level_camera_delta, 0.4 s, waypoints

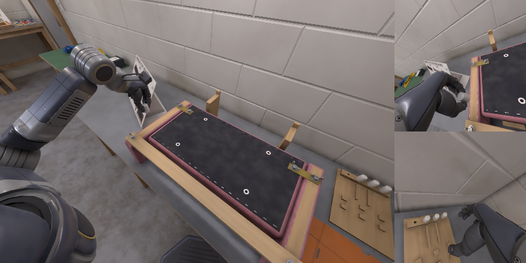R 706 473 193, -1 100 0, 99 1 11, 73, tips 15 3 124, 23 91 125, 6 91 125, -10 40 66, -21 39 60. L -203 357 448, 0 100 0, -16 0 -99, 14, tips 14 -32 124, 23 -62 125, 6 -59 125, -10 -43 56, -22 -42 51. Base. Camera 660, 0 75 67, 100 0 0

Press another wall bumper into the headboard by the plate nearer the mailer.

R537547516500500499483t499509500i500491500m500492500r500500500l500500500 L500500500500500500487t503484495i498512496m500504498r500500500l501500500 B500500500
